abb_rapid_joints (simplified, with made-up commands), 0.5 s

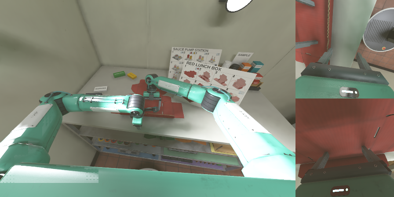R joints 73 9 -88 66 -82 98 -123, 572 5 18, -46 0 -89, 0 -100 0, 110. L joints 69 31 -87 125 61 -94 0, 439 70 53, 17 0 -99, -99 3 -17, 79. Torso joints 688. Base. Head 3 47. Camera 131 5 598, 68 4 -74, 5 -100 0
T_ROB_R: MoveAbsJ [73.3,9.0,-87.7,65.8,-82.2,97.9,-122.8], v10, fine, tool0;
T_ROB_R: g_MoveTo 109.8;
T_ROB_L: MoveAbsJ [69.1,31.1,-87.1,124.7,60.9,-94.0,0.2], v10, fine, tool0;
T_ROB_L: g_MoveTo 79.4;
Set_torso [687.6];
Set_base [0.0,0.0,0.0];
Set_head [3.1,47.3];

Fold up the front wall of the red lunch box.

T_ROB_R: MoveAbsJ [72.4,9.1,-88.1,65.8,-82.4,97.4,-123.2], v20, fine, tool0;
T_ROB_R: g_MoveTo 110.0;
T_ROB_L: MoveAbsJ [69.2,30.6,-87.1,117.3,59.1,-90.5,-6.0], v150, fine, tool0;
T_ROB_L: g_MoveTo 80.0;
Set_torso [686.4];
Set_base [0.1,0.0,0.0];
